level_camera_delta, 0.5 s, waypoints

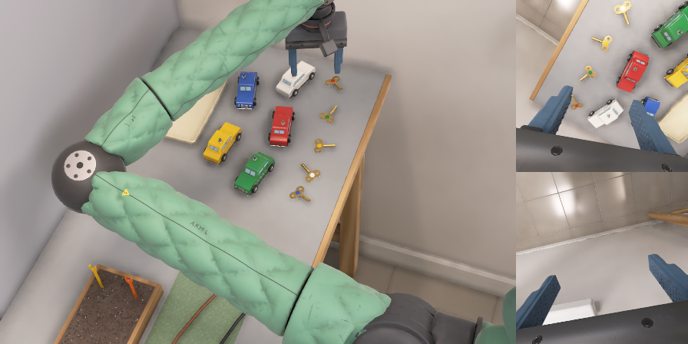R 478 1097 937, 0 100 0, -93 0 36, 110. L 33 1149 1067, -1 100 -1, -100 -1 -1, 71. Camera 2146, -5 81 58, 100 7 0

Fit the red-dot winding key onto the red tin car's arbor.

R500500501500500500500 L553624603501439499479
